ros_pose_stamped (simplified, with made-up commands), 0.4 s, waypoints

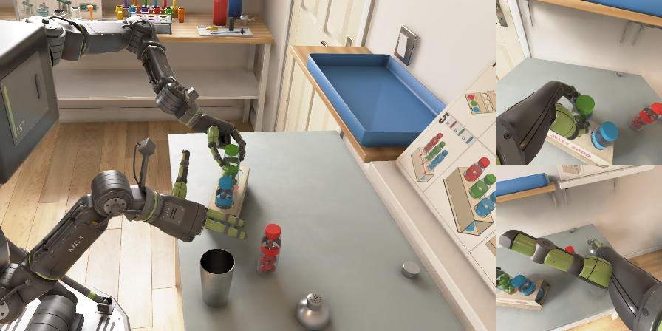R 483 -103 956, 20 67 -71, 96 -29 0, 96, tips 123 4 33, 26 143 97, 4 153 102, -10 38 59, -27 36 54. L 523 179 917, 40 -58 -71, -82 -57 0, 40, tips 15 -19 124, 24 -73 125, 6 -75 125, -10 -43 56, -22 -42 51. Base. Camera 578 -835 1610, -1 82 -57, 99 7 9
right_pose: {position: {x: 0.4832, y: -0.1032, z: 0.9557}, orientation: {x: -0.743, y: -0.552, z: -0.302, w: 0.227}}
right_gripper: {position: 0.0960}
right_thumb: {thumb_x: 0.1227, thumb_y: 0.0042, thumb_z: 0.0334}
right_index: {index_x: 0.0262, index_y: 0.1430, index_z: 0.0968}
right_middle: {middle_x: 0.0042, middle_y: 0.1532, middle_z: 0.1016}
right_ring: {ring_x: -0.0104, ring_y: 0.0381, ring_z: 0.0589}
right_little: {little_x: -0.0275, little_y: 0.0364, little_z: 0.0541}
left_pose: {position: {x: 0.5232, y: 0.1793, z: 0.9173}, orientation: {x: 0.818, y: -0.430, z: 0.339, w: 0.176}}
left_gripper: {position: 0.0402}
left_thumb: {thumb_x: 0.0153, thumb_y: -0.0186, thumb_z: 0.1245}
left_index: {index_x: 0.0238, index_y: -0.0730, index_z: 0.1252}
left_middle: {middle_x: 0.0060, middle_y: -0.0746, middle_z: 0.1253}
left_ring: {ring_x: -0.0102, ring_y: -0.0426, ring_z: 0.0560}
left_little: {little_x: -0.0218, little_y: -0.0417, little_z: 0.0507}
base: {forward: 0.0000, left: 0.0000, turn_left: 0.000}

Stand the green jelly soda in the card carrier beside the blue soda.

right_pose: {position: {x: 0.4832, y: -0.1033, z: 0.9556}, orientation: {x: -0.743, y: -0.552, z: -0.302, w: 0.227}}
right_thumb: {thumb_x: 0.1222, thumb_y: 0.0037, thumb_z: 0.0333}
right_index: {index_x: 0.0257, index_y: 0.1431, index_z: 0.0969}
right_ring: {ring_x: -0.0104, ring_y: 0.0382, ring_z: 0.0589}
right_little: {little_x: -0.0273, little_y: 0.0365, little_z: 0.0542}
left_pose: {position: {x: 0.5227, y: 0.1789, z: 0.9104}, orientation: {x: 0.818, y: -0.430, z: 0.339, w: 0.177}}
left_gripper: {position: 0.0254}
left_thumb: {thumb_x: 0.0176, thumb_y: -0.0397, thumb_z: 0.1203}
left_index: {index_x: 0.0228, index_y: -0.0633, index_z: 0.1234}
left_middle: {middle_x: 0.0055, middle_y: -0.0639, middle_z: 0.1225}
left_ring: {ring_x: -0.0103, ring_y: -0.0428, ring_z: 0.0559}
left_little: {little_x: -0.0213, little_y: -0.0413, little_z: 0.0514}
